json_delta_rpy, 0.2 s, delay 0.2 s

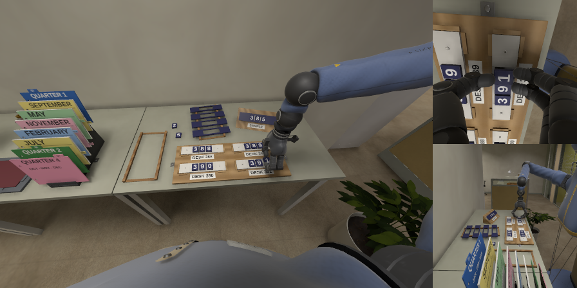R 510 -237 39, 0 1 -100, -100 -8 0, 29, tips 0 -28 159, 15 23 161, -15 23 161. Base. Head 1 50. Camera 132 -5 606, 64 1 -76, 1 -100 0

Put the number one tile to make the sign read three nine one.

{"arm": {"position": {"x": 0.0, "y": -0.4, "z": -2.2}, "grip": 0.09}}
